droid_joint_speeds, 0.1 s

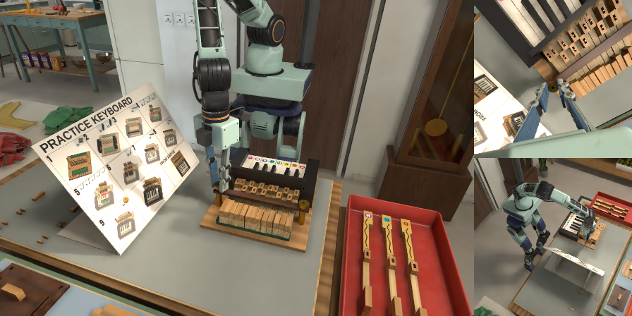R joints 20 50 35 93 -36 47 -130, 568 40 105, 1 1 -100, 35 94 1, 23. Torso joints 437. Base. Camera 1144 308 579, -79 -30 -54, -35 94 0

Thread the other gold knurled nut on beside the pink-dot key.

[-0.02, -0.01, -0.02, 0.00, 0.02, -0.01, 0.08, 0.92, 0.001, 0.000, 0.000, 0.00]
